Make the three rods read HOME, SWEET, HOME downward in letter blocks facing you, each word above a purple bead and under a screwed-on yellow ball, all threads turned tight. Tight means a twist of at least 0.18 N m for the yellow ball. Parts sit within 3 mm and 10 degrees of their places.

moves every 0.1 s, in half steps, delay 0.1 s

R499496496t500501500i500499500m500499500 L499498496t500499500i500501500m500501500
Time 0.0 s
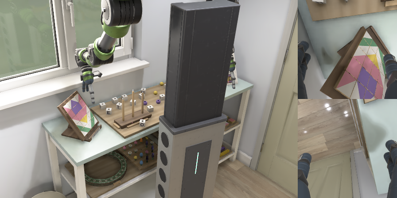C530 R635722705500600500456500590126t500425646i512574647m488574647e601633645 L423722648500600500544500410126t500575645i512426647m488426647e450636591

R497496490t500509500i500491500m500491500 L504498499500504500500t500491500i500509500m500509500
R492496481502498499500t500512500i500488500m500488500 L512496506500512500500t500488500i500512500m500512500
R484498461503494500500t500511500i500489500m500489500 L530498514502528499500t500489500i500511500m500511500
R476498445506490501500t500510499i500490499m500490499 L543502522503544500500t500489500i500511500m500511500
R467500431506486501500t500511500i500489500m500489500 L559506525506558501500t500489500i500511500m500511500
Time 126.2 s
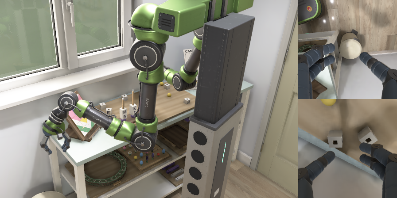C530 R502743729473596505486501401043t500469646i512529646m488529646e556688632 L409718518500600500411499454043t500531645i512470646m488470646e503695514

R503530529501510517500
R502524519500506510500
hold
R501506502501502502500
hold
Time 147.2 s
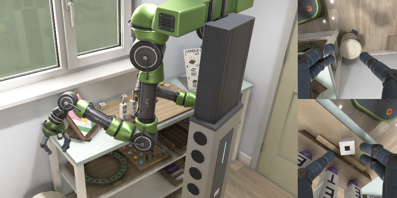C530 R501748635500600500488500401043t500469645i512529646m488530647e583695598 L409718518500600500411499454043t500531645i512470646m488470646e503695514

R502508499
R502516499
R502526499498502501500
R502528499
R503528500
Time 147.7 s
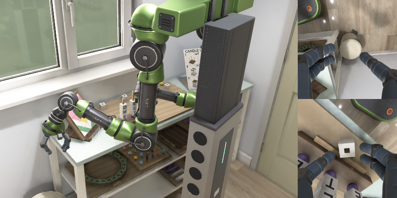C530 R501751634500600500488500401043t500469645i512529646m488530647e583695598 L409718518500600500411499454043t500531645i512470646m488470646e503695514

R502524499
R502518499
R502512499
hold
hold
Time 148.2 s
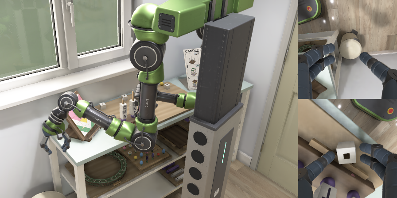C530 R501756634500600500487500401043t500469645i512529646m488530647e583695598 L409718518500600500411499454043t500531645i512470646m488470646e503695514

hold
R501502502t500504500i500496500m500496500
Rt500505500m500495500
Rt500505500i500496500m500495500
R502502499t500505500i500496500m500495500
Rt500505500i500496500m500495500
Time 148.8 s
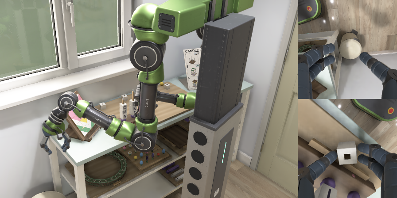C530 R501756635500600500487500401034t500474645i512526646m488525647e583695598 L409718518500600500411499454043t500531645i512470646m488470646e503695514

R502498499i500496500
R502494499t500507498i500495499m500494499
R503490500t500516494i500488497m500487496
R503480500500498500500t500521491i500485495m500484494
R506462501500496500500t500517493i500487496m500486495
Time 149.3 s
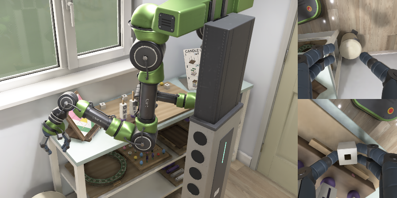C530 R501755634500600500488500401026t500478645i512522646m488522647e583695598 L409718518500600500411499454043t500531645i512470646m488470646e503695514

R513432503500488500500t500515494
R521404506500480500500t500514495
R530382512500470500500t500514496m500487496
R537372517500462500500i500488497
R538372521500456500500t500514496
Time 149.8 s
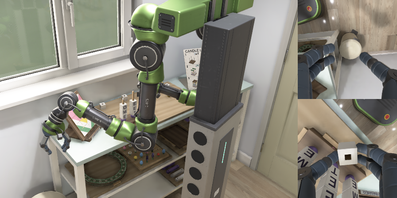C530 R504738636500600500501500400026t500479644i512522646m488522646e586695596 L409718518500600500411500454043t500531645i512470646m488470646e503695514

R531378526500454500500t500513496i500489497
R517392537500454500500t500512496i500490497m500488497
R500410551502452499500t500511496m500489497
R480428565502452499500t500510497i500491497m500490497
R467444573499452498500
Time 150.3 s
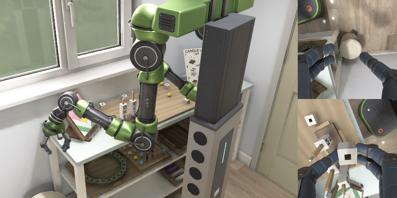C530 R508714644500600499535499406026t500479645i512522646m488522647e586695594 L409718518500600500411499454043t500531645i512470646m488470646e503695514

R462460574500456500500t500509497i500492497m500491497
R466476569500462500500i500492498
R476490550501472502500
R485502533500482500500
R493504513500490500500t500511497i500491498m500490497
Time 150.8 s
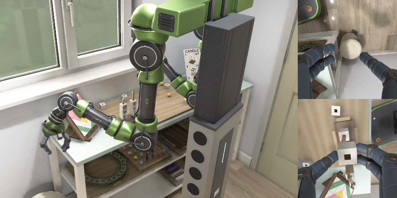C530 R501708658501600499560499420027t500478645i512522646m488522647e572695601 L409718518500600500411499454043t500531645i512470646m488470646e503695514

R498504504
hold
R502500499501500502500
hold
Rt500509497i500493497m500492497
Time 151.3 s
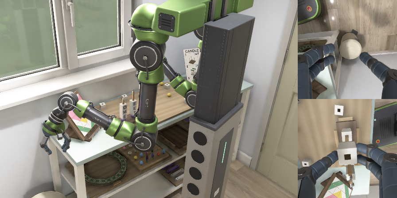C530 R500708659501600499562499422027t500478645i512522646m488522647e571695602 L409718518500600500411499454043t500531645i512470646m488470646e503695514

Ri500493498
R503504500t500508498m500492498
R503508500501500502500t500510497m500491497
R503516500t500511496i500491497m500490497
R504520499
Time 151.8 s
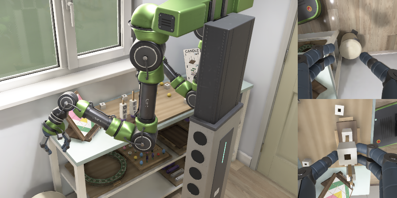C530 R500709659500600500562500422027t500478645i512522646m488522646e572695601 L409718518500600500411499454043t500531645i512470646m488470646e503695514

R503522500t500511497
R503522500i500490497m500489497
R502520499t500512496
R502518499
R502516499t500512496
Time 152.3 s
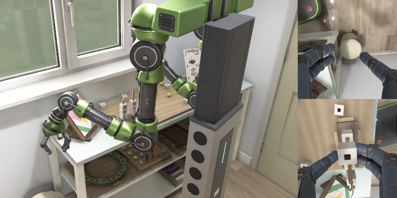C530 R500714659500600500562500422026t500478645i512522646m488521646e574695600 L409718518500600500411499454043t500531645i512470646m488470646e503695514

R502516499
R502524499
R502534499
R503546500
R503552500
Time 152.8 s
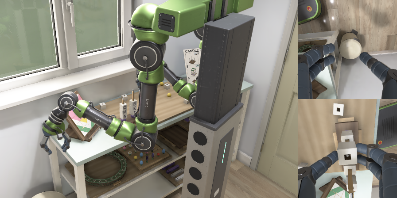C530 R500720659500600500562500422026t500478645i512522646m488522646e576695598 L409718518500600500411499454043t500531645i512470646m488470646e503695514

R503548500
R502538499
R502526499
R502518499
R502510499
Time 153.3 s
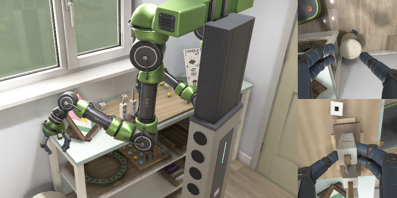C530 R500729659500600500562500422026t500478645i512522646m488522646e578695596 L409718518500600500411499454043t500531645i512470646m488470646e503695514

hold
hold
hold
Rt500505499i500495499m500495499 L502482499
R502500499500502500500t500501500i500499500m500499500 L503460500
R502498499t500498500i500502500m500501500 L505426503
